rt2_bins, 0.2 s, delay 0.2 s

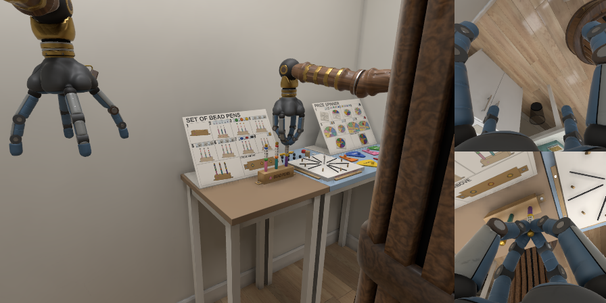R 606 -160 959, 0 0 -100, -87 -50 0, 8, tips 0 -13 179, 14 -1 179, 1 14 179, -14 1 179. L 420 572 1090, 0 0 -100, 26 -97 0, 195, tips 0 110 179, 110 0 179, 0 -110 179, -110 0 179. Base. Camera -261 470 1225, 89 -37 -28, -39 -92 -2

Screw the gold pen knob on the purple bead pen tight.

0 128 128 128 128 128 128 242 128 126 129 130 127 129 129 130 129 126 129 129 128 128 128 128 128 128 0 128 128 128 128 128 128 128 128 128 128 128 128 128 128 128
